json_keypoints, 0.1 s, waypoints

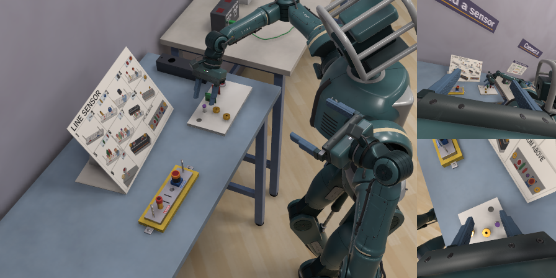R 466 -315 106, 28 34 -90, 76 -64 0, 58. L 238 267 531, 59 -80 -7, -78 -59 20, 110. Base. Camera 493 1111 1388, -1 -69 -72, -100 8 -6
{"right": {"points": [432.4, -355.7, 213.8, 436.7, -289.9, 106.4, 496.0, -339.9, 106.1]}, "left": {"points": [166.9, 363.5, 539.7, 186.8, 228.5, 544.6, 288.4, 305.2, 518.1]}, "base": [0.0, 0.0, 0.000]}

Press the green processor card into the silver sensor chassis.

{"right": {"points": [411.4, -428.6, 208.0, 407.5, -362.6, 100.6, 472.6, -404.8, 100.3]}, "left": {"points": [167.0, 363.3, 539.1, 187.0, 228.4, 543.9, 288.5, 305.1, 517.4]}, "base": [-0.1, 0.0, 0.000]}
